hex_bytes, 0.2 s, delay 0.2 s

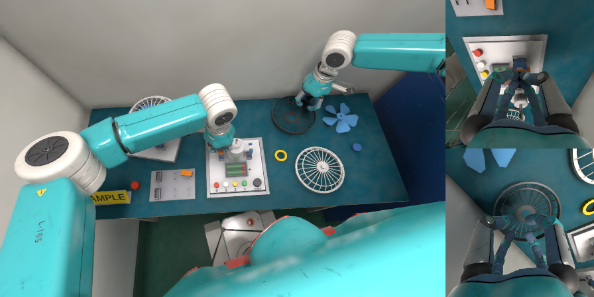R 279 598 414, -1 100 -1, -96 -1 -28, 30, tips 0 -22 123, 21 0 123, 0 21 123, -21 0 123. L -18 576 243, 1 100 0, -73 1 69, 6, tips 0 9 123, 11 0 123, 0 -10 123, -9 0 123. Base. Camera 694, -2 93 38, 100 2 0

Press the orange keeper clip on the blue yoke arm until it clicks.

800800800800800800C308008008008008008008008008008008008007FE7FD81F800800800F8A800800800800800800800800800800800800800800800
